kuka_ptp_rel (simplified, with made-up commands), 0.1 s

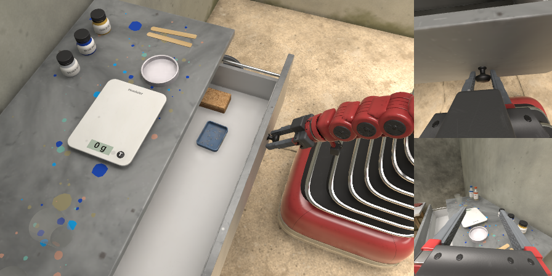R joints -32 2 27 19 -40 14 -82, 626 67 424, 47 88 -7, 87 -48 -9, 80. L joints -1 -13 7 25 4 -5 11, 336 210 68, 67 0 -74, 0 -100 0, 34. Torso joints 788. Camera 274 779 983, 22 -47 -85, -93 -37 -3

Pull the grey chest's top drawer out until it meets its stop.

L: PTP_REL {A1 0.57, A2 -0.78, A3 0.00, A4 0.00, A5 -0.28, A6 0.79, A7 -0.14}
L: GRIP(0.0)
